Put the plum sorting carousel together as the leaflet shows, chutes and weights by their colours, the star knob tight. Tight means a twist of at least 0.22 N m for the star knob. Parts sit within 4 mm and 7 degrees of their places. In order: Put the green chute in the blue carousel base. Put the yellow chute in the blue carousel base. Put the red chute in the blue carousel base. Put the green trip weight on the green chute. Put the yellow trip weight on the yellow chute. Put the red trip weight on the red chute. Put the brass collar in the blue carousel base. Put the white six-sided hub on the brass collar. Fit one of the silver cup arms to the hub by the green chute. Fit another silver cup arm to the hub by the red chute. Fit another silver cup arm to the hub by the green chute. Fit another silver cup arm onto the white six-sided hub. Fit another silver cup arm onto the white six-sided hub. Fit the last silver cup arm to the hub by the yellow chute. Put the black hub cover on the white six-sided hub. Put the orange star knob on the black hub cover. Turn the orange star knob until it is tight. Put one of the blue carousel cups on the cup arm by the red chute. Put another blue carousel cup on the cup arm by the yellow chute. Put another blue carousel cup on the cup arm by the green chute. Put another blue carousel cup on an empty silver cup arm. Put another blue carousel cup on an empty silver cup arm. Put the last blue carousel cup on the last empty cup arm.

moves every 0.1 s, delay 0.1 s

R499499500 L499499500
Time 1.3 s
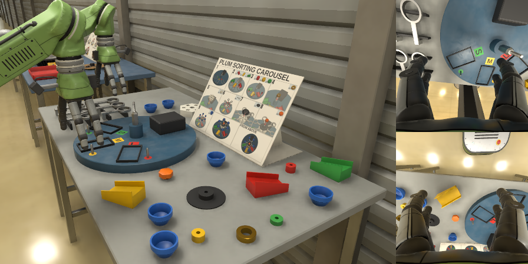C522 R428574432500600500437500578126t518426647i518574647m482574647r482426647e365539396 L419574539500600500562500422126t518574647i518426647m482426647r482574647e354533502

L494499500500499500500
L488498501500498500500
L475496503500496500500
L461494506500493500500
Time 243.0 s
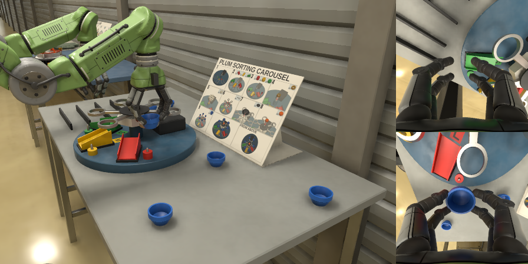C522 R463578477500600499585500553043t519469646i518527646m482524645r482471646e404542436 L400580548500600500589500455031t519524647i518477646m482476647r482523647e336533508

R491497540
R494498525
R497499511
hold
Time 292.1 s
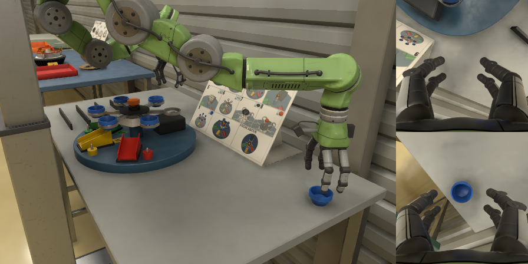C522 R577601426500600500496500600091t519446647i518554647m482554647r482446646e500530437 L470580578500600500412500547066t519541647i518459647m482459646r482541646e408543539

R500516500t500510500i500492500m500491500r500509500
R499523500t500513500i500488500m500488500r500513500
R499523500t500509500i500488500m500488500r500513500
R499518500i500488500m500488500r500512500
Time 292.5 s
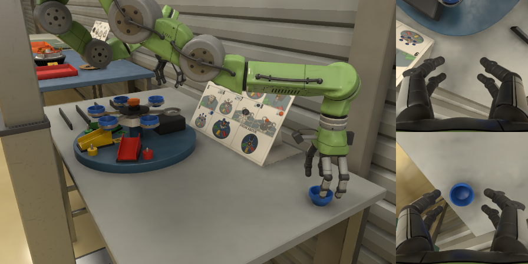C522 R577608426500600500496500600072t519457647i518545647m482545647r482456646e502530437 L470580578500600500412500547066t519541647i518459647m482459646r482541646e408543539

R499509500t500502500i500488500m500488500r500512500
R498503500t500504500i500488500m500488500r500512500
Rt500509500i500494500m500495500r500505500
Rt500512500i500495500m500495500r500505500
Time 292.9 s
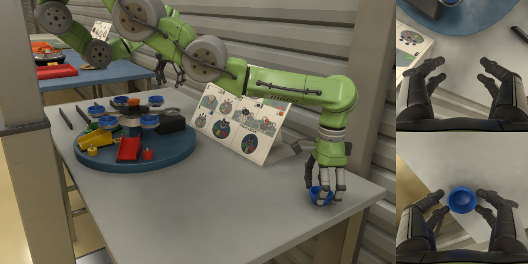C522 R577612426500600500496500600054t519461647i518532647m482531647r482469647e503531437 L470580578500600500412500547066t519541647i518459647m482459646r482541646e408543539

R499498501t500502499i500496499m500496499r500504499
R499494501t500504499i500488498m500488498r500512498
R499489500t500507498i500483496m500483496r500517496
R499482500t500511498i500481495m500482495r500519495
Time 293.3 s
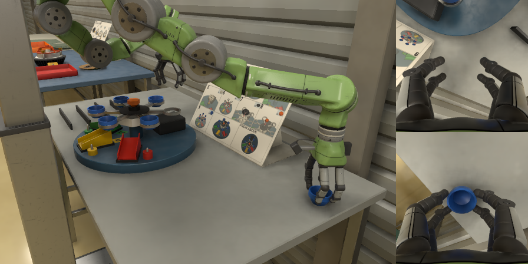C522 R577611426500600500496500600043t519468646i518528646m482527646r482472646e502531437 L470580578500600500412500547066t519541647i518459647m482459646r482541646e408543539

R498476500i500483495r500520494
R498476501
R498481500r500519495
R499489500
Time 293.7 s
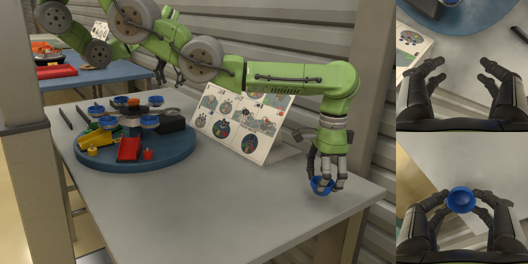C522 R577603426501600500496500600041t519469646i518526646m482525646r482472646e500531437 L470580578500600500412500547066t519541647i518459647m482459646r482541646e408543539

R499495500m500485496
hold
hold
R495497507
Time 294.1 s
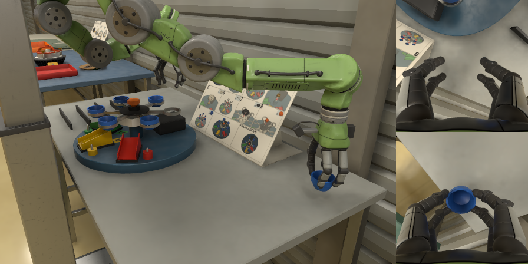C522 R577601426500600500496500600041t519469646i518526646m482525646r482472646e501530437 L470580578500600500412500547066t519541647i518459647m482459646r482541646e408543539

R489495515
R479492529
R471490541
R464488549
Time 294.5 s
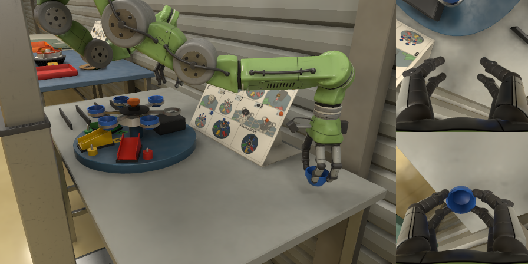C522 R572599434501600500496500600041t519469646i518526646m482525646r482472646e492535442 L470580578500600500412500547066t519541647i518459647m482459646r482541646e408543539

R461488551
R459488551
R457488550
R456487549
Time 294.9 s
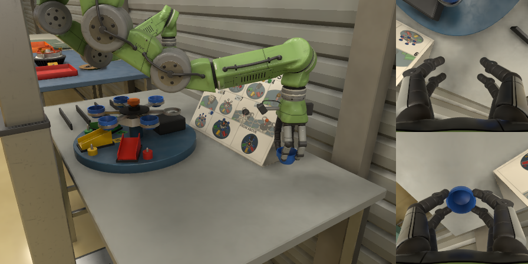C522 R556594455501600499496501600041t519469646i518526646m482525646r482472646e477541449 L470580579500600500412500547066t519541647i518459647m482459646r482541646e408543539

R455487547
R454488546
R453488545
R451488544
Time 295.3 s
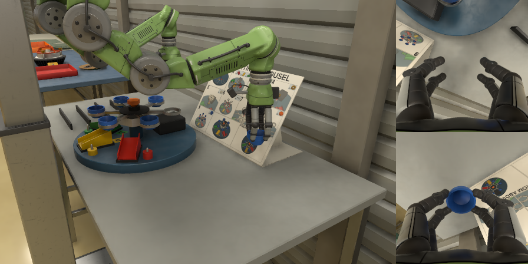C522 R537589474501600499496501600041t519470646i518526646m482525646r482472646e463542452 L470580579500600500412500547066t519541647i518459647m482459646r482541646e408543539

R450488543
R449488542
R448488540 L499499499
R447488538
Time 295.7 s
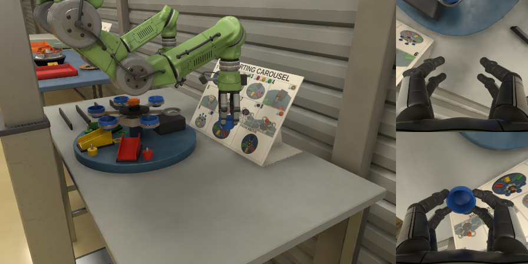C522 R517584492501600499496501600041t519470646i518526646m482525646r482472646e453542451 L470580579500600500412500547066t519541647i518459647m482459646r482541646e408543539

R447487538
R445488537
R445489535
R447493531
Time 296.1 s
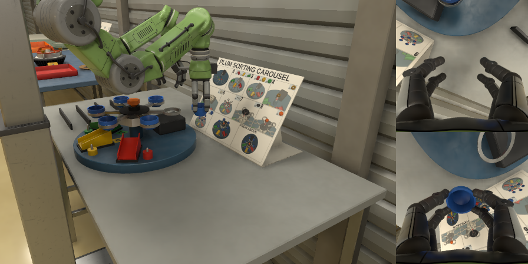C522 R495579507501600499496501600041t519470646i518526646m482525646r482472646e449542450 L470580578500600500412500547066t519541647i518459647m482459646r482541646e408543539

R451497528
R462500521
R475501513
R488501506
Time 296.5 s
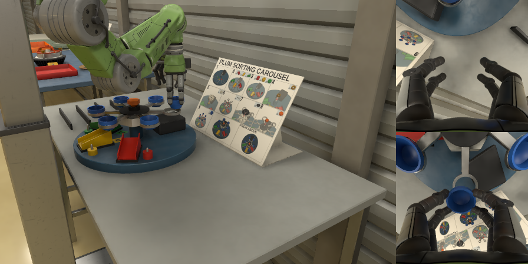C522 R477578517501600499496501600041t519470646i518526646m482525646r482472646e448542452 L469580579500600500412500547066t519541647i518459647m482459646r482541646e408543539

hold
R499499500
Re497481493
hold
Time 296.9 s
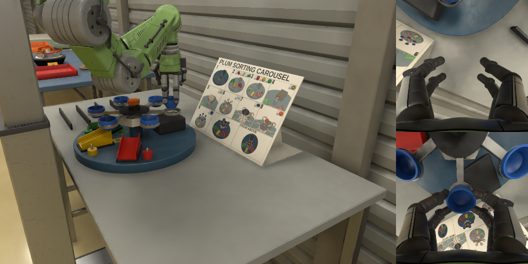C522 R476578519500600500496500600041t519470646i518526646m482525646r482472646e448542452 L470580579500600500412500547066t519541647i518459647m482459646r482541646e408543539

R499500499
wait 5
R500500498
hold
hold
hold
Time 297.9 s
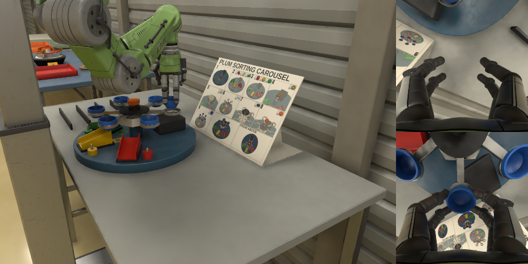C522 R476578518500600500496500600041t519470646i518526646m482525646r482472646e447543452 L470580579500600500412500547066t519541647i518459647m482459646r482541646e408543539

R500502499
R501506499
R501511499e499504498
R500515499e498504496
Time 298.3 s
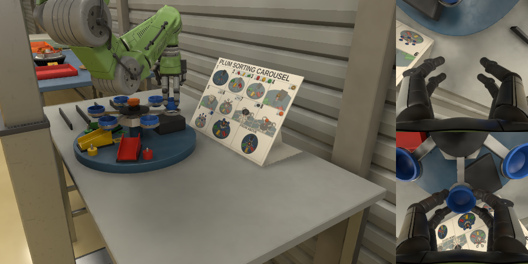C522 R476581518500600500496500600040t519470646i518526646m482525646r482472646e447544451 L470580579500600500412500547066t519541647i518459647m482459646r482541646e408543539

R499516499e498503496
R499512499
R499506499
hold
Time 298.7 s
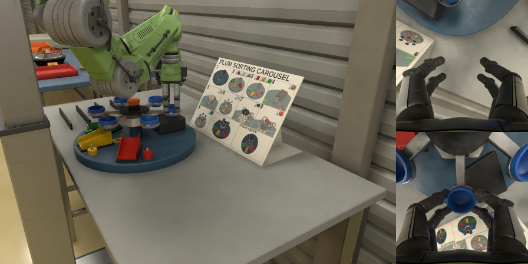C522 R476585518500600500496500600040t519470646i518526646m482525646r482472646e447545450 L469580578500600500412500547066t519541647i518459647m482459646r482541646e408543539

hold
Rt499506498i501488497m501489497r501515496
Rt500502499i500496499m500496499r500505499
Rt500499500i500501500m500501500r500499500
Rt500499500i500501500m500501500r500499500
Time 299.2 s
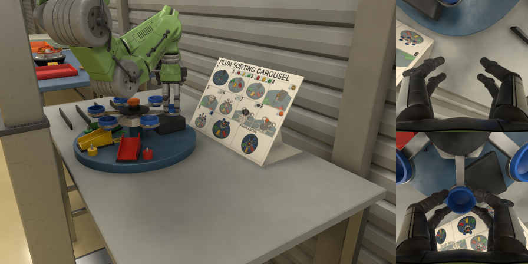C522 R476586518500600500496500600042t519469646i518527646m482526646r482471646e447545450 L470580579500600500412500547066t519541647i518459647m482459646r482541646e408543539

R500500499t500498500i500502500m500502500r500498500
Rt500498500i500502500m500502500r500497500
Rt500494500i500507500m500507500r500493500
Rt500490500i500513500m500514500r500487501
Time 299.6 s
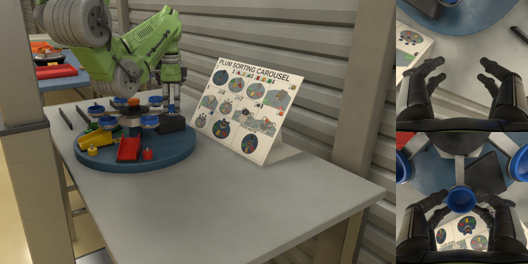C522 R476586518500600500496500600049t519466646i518531646m482529646r482469646e447545450 L470580579500600500412500547066t519541647i518459647m482459646r482541646e408543539

Rt499492500i500511500m500512500
Rt499497500i500507500r500494500
Ri500502500r500499500
R499497499t500496500i500505500m500506500r500496500
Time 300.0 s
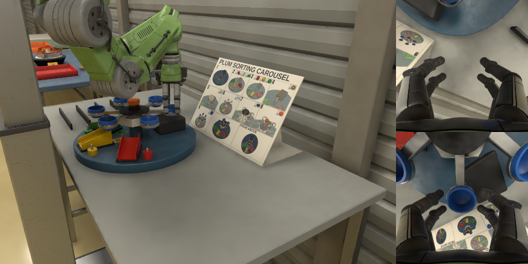C522 R476586518500600500496500600066t518459646i518541646m482540646r482459647e447545450 L470580579500600500412500547066t519541647i518459647m482459646r482541646e408543539

R498492499t500490500i500510500m500511500r500490500
R496482499t500485500i500515500m500515500r500485500
R491471499t500483500i500518500m500518500r500483500
R485463499r500487500
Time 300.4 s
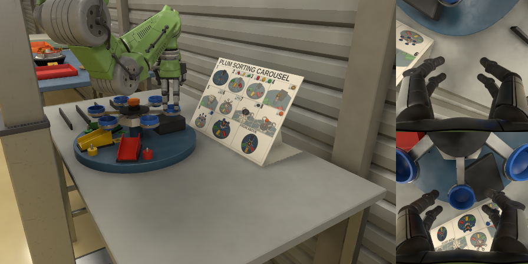C522 R475579518500600500496500600095t518444646i518555647m482555647r482445647e447541450 L470580579500600500412500547066t519541647i518459647m482459646r482541646e408543539

R479461499t500493500i500508500
R479467498
R485477498e497471494 Le500501500
R491487499
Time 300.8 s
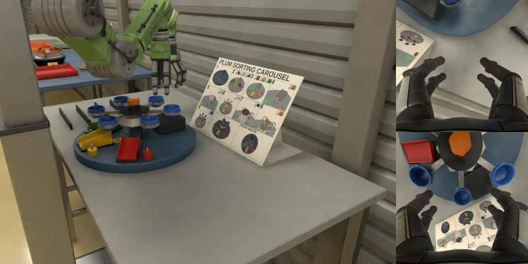C522 R467565518501600500496500600110t518437646i518563647m482562646r482438647e446530449 L469580578500600500412500547066t519541647i518459647m482459646r482541646e408543539

hold
hold
hold
hold
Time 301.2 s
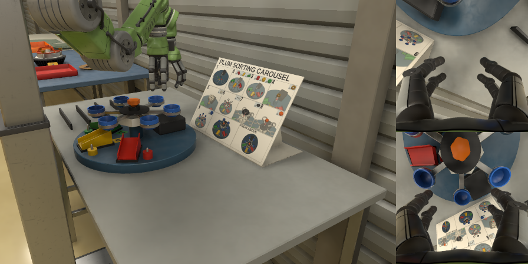C522 R467564518500600500496500600110t518437646i518563647m482562646r482438647e446528448 L470580579500600500412500547066t519541647i518459647m482459646r482541646e409543539

hold
hold
hold
hold
hold
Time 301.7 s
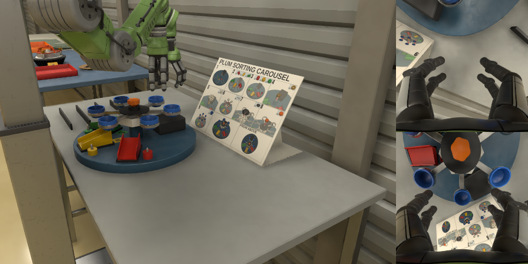C522 R466564518500600500496500600110t518437646i518563647m482562646r482438647e446528448 L469580578500600500412500547066t519541647i518459647m482459646r482541646e408543539

hold
hold
hold
hold
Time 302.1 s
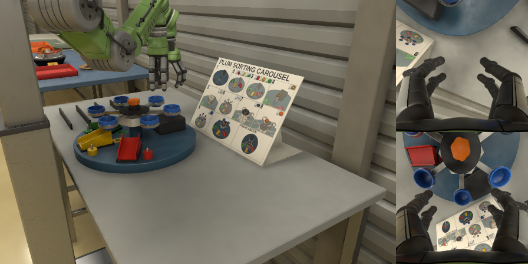C522 R467564518500600500496500600110t518437646i518563647m482562646r482438647e446528448 L470580579500600500412500547066t519541647i518459647m482459646r482541646e408543539

hold
hold
hold
hold
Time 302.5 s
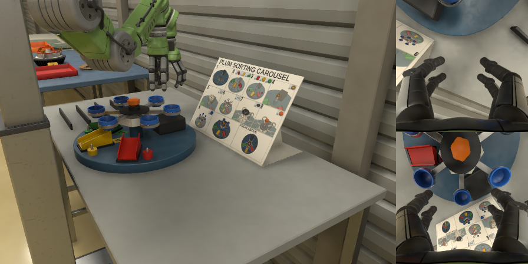C522 R467564518500600500496500600110t518437646i518563647m482562646r482438647e446528448 L470580579500600500412500547066t519541647i518459647m482459646r482541646e408543539

done
